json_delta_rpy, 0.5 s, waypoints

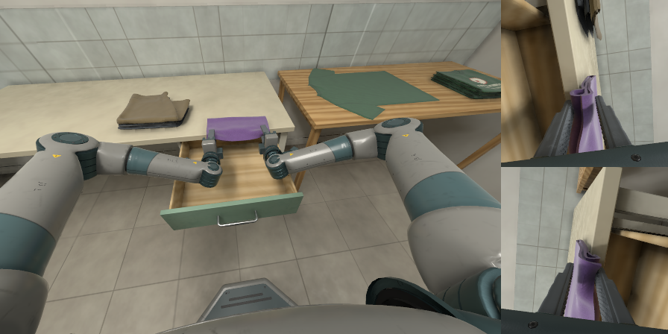R 765 -161 830, 99 0 -14, -14 -1 -99, 36. L 763 74 830, 99 0 -14, 14 0 99, 36. Base. Head -8 48. Camera 134 -12 1305, 66 -9 -75, -14 -99 0

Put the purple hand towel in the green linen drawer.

{"right": {"position": {"x": -4.5, "y": 0.2, "z": 1.1}, "rotation": {"roll": 0.4, "pitch": 0.5, "yaw": 0.0}, "grip": 0.26}, "left": {"position": {"x": -3.2, "y": 0.0, "z": 1.8}, "rotation": {"roll": -0.1, "pitch": -0.3, "yaw": 0.0}, "grip": 0.26}, "base": {"forward": -0.1, "left": 0.0, "turn_left": 0.0}}
